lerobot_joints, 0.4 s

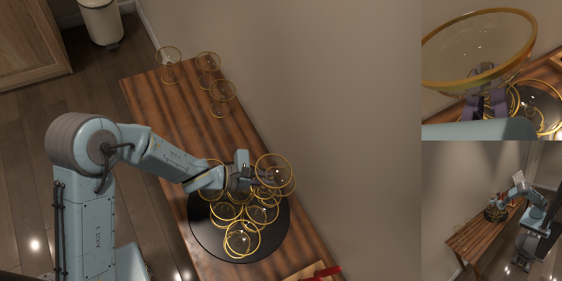R joints -71 48 -42 125 -125 58 -18, 556 178 211, 90 -42 -13, -42 -91 -1, 9. Torso joints 493. Camera 248 -12 980, 25 41 -88, 90 -43 6
{"j1.pos": -70.8, "j2.pos": 47.9, "j3.pos": -42.3, "j4.pos": 124.6, "j5.pos": -125.4, "j6.pos": 57.5, "j7.pos": -17.9, "grip.pos": 12, "t1.pos": 492.9}

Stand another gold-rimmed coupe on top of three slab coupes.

{"j1.pos": -70.5, "j2.pos": 49.2, "j3.pos": -41.5, "j4.pos": 124.4, "j5.pos": -125.5, "j6.pos": 58.0, "j7.pos": -16.9, "grip.pos": 0, "t1.pos": 492.9}
